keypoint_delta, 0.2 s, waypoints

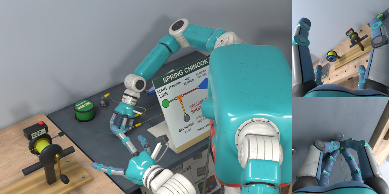R -145 1243 1532, -35 78 -52, -89 -45 -7, 9, tips 0 -10 121, 12 0 122, 0 12 122, -11 0 122. L -89 827 941, -64 7 76, 76 -5 64, 126, tips 0 73 123, 73 0 123, 0 -73 123, -73 0 123. Base. Camera 1258, -1 57 82, 100 3 0

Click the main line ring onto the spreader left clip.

R500501500493496499507503500t500506497i489501494m500488493r512501493 L500500500 B500500500
